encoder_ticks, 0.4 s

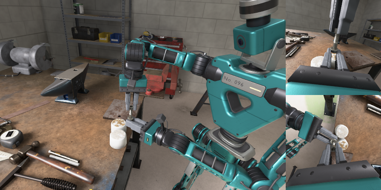R joints 104 49 -90 104 -80 98 -10, 443 -215 173, 3 -1 -100, 91 -41 3, 17. L joints 23 -2 -49 93 -127 22 -36, 444 -213 100, 42 -91 3, -91 -42 -3, 17. Torso joints 196. Camera 737 263 518, -52 -72 -46, -83 56 6
3228,2605,1030,3232,1133,3163,1933,17,2312,2020,1494,3109,605,2298,1643,17,196

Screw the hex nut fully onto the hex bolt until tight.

3252,2606,1000,3236,1143,3145,2489,0,2312,2020,1495,3110,603,2299,1643,0,196
